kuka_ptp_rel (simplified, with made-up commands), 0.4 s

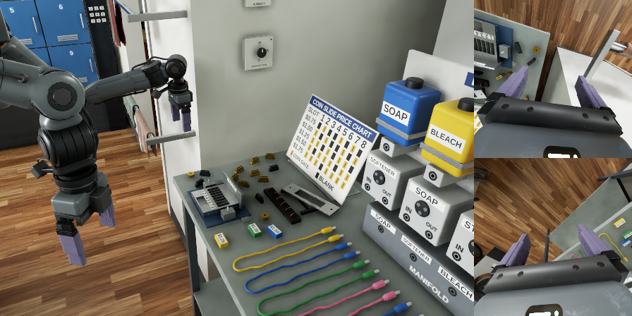R joints 46 127 -69 133 -61 7 145, 174 -532 299, 0 0 -100, 67 74 0, 94. L joints 33 -12 -12 74 -11 -109 27, 580 58 200, 0 0 -100, 0 100 0, 94. Torso joints 721. Base. Camera 154 -1129 786, 42 75 -51, 87 -49 -1

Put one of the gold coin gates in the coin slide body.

R: PTP_REL {A1 0.00, A2 -0.04, A3 0.01, A4 0.02, A5 0.00, A6 -0.02, A7 0.05}
SET_base({forward -13.9, left -17.7, turn_left 9.21})
